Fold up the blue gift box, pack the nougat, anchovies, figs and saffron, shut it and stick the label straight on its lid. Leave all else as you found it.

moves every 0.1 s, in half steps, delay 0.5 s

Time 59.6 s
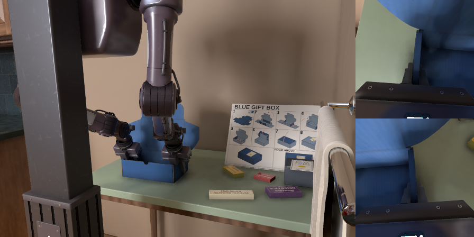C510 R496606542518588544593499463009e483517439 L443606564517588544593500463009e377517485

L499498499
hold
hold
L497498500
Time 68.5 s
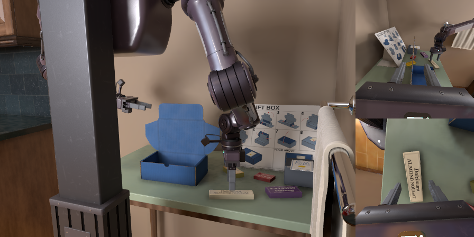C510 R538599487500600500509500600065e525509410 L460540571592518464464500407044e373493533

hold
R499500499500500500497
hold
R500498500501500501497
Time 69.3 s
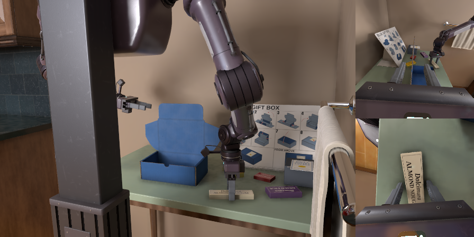C510 R538608487501600500508500600056e529509412 L460540571592518464464500407044e373493533

hold
R499498499500500500497
hold
R499500499500500500497
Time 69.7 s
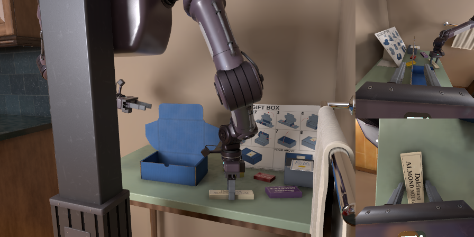C510 R538608487500600500508500600050e529509412 L460540571592518464464500407044e373493533

hold
R501500499501500499497
hold
R500498497500500500497
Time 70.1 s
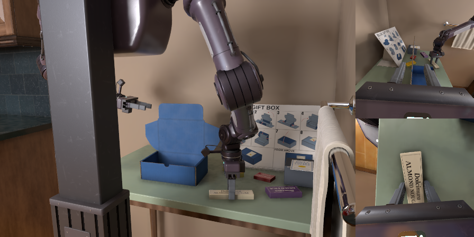C510 R538608487500600500508500600044e529509412 L460540571592518464464500407044e373493533

hold
hold
hold
hold
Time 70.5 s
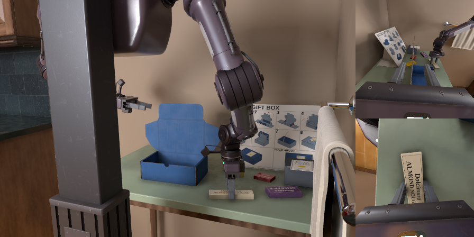C510 R538608487501600500508500600040e529509412 L460540571592518464464500407044e373493533

hold
hold
R499498499
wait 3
R499468499
R499436499e471502486
R497412500
R492402506
R472412529500506500500
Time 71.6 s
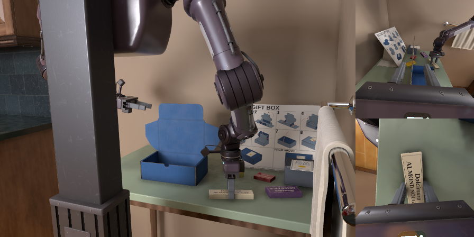C510 R538608487500600500508500600039e529509412 L460540571592518464464500407044e373493533

R449434556500512500500
R428464583500516500500
R414490598499520501500
R413502599499522501500
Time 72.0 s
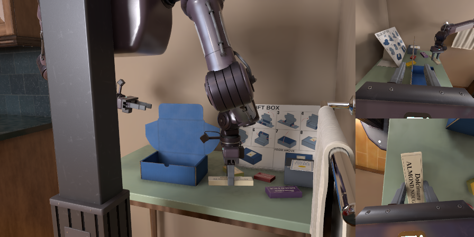C510 R537596488500600500508500600039e523509409 L461540571592518464464500407044e373493533

R413502596500522500500
R408500592501520499500
R403500587501518501500
R395506571501510501500
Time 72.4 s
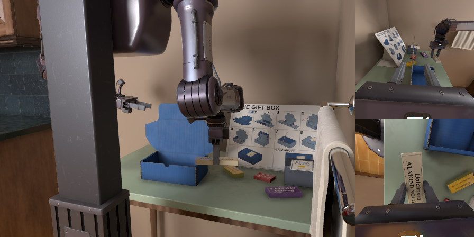C510 R525582502500600500518500598039e508515420 L460540571592517464464500407044e373493533

R393516556
R426548534
R465580513
R492588500
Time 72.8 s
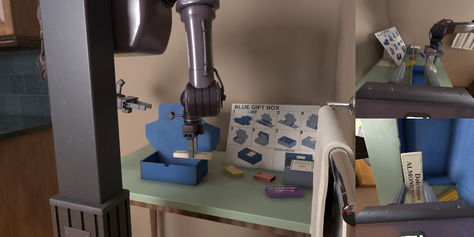C510 R505582524501600499533500594039e511518436 L460540571592518464464500407044e373493533

R501574496
R503556497
R500542497501500501511
R500522497
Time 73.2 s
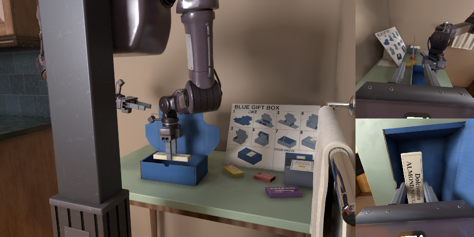C510 R485590535501600499536500593039e512518452 L460541571592517464464500407044e373493533

hold
hold
hold
hold
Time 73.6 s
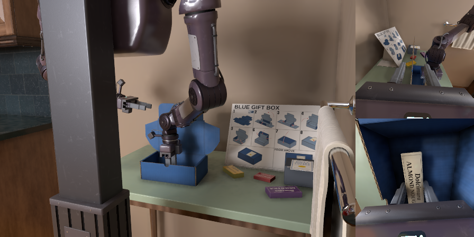C510 R485605535501600500536500593039e516516458 L461540571592518464464500407044e373493533

hold
hold
R499468499
R497436497
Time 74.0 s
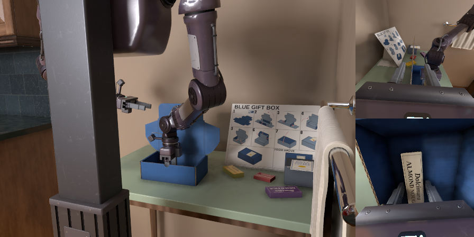C510 R485608535500600500536500593050e516516460 L460540571592517464464500407044e373493533

R500412497
R507402493
R538416481499492501500
R574444466499484501540
R604472456500478503540
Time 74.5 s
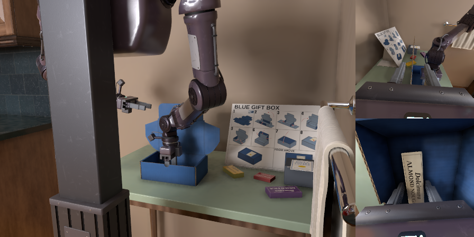C510 R485605535500600500536500593050e516516458 L460541571592517464464500407044e373493533

R621492447500474503540
R625502445500472503540
R625502448499472504540
R624502453499472504540
